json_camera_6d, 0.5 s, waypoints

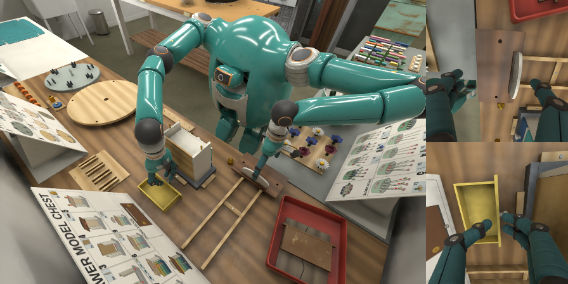R -169 128 688, -2 66 75, 64 -57 51, 17, tips 0 -17 146, 12 16 146, -12 17 147. L 185 79 697, -2 66 75, -64 57 -51, 117, tips 0 68 146, 12 -67 147, -12 -67 147. Base. Camera 668, 1 -65 -76
{"right": {"position": [-0.169, 0.128, 0.688], "rotation": [-0.767, -0.490, 0.414, 0.642, -0.571, 0.513], "gripper": 0.017, "thumb": [0.000, -0.017, 0.146], "index": [0.012, 0.016, 0.146], "middle": [-0.012, 0.017, 0.147]}, "left": {"position": [0.185, 0.079, 0.697], "rotation": [0.766, 0.493, -0.413, -0.643, 0.570, -0.511], "gripper": 0.117, "thumb": [0.000, 0.068, 0.146], "index": [0.012, -0.067, 0.147], "middle": [-0.012, -0.067, 0.147]}, "base": [0.000, 0.000, 0.000]}

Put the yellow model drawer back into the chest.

{"right": {"position": [-0.169, 0.141, 0.708], "rotation": [-0.773, -0.486, 0.409, 0.635, -0.576, 0.515], "gripper": 0.017, "thumb": [0.000, -0.018, 0.146], "index": [0.012, 0.017, 0.146], "middle": [-0.012, 0.018, 0.147]}, "left": {"position": [0.183, 0.112, 0.732], "rotation": [0.754, 0.498, -0.427, -0.656, 0.565, -0.500], "gripper": 0.118, "thumb": [0.000, 0.068, 0.146], "index": [0.012, -0.067, 0.147], "middle": [-0.012, -0.067, 0.147]}, "base": [0.000, 0.000, 0.000]}
